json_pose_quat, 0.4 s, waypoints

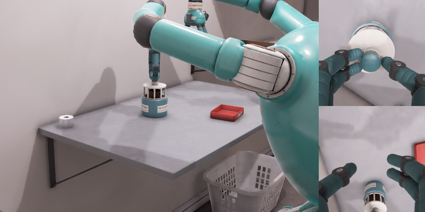R 593 -217 953, 1 0 -100, -100 1 -1, 43, tips 0 -31 145, 12 29 146, -12 29 146. L 594 18 878, 0 -1 -100, -67 74 0, 26, tips 0 22 145, 12 -21 146, -12 -21 146. Base. Camera -360 1195 1206, 60 -75 -28, -78 -62 2
{"right": {"position": [0.593, -0.217, 0.953], "rotation": [0.003, -0.703, 0.711, -0.001], "gripper": 0.043, "thumb": [0.000, -0.031, 0.145], "index": [0.012, 0.029, 0.146], "middle": [-0.012, 0.029, 0.146]}, "left": {"position": [0.594, 0.018, 0.878], "rotation": [0.002, 0.359, -0.933, 0.002], "gripper": 0.026, "thumb": [0.000, 0.022, 0.145], "index": [0.012, -0.021, 0.146], "middle": [-0.012, -0.021, 0.146]}, "base": [0.000, 0.000, 0.000]}

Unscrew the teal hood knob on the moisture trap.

{"right": {"gripper": 0.044, "index": [0.012, 0.030, 0.146], "middle": [-0.012, 0.030, 0.146]}, "left": {"position": [0.594, 0.018, 0.876], "rotation": [0.004, 0.598, -0.801, 0.002], "gripper": 0.006, "thumb": [0.000, 0.010, 0.141], "index": [0.012, -0.012, 0.144], "middle": [-0.012, -0.012, 0.144]}}
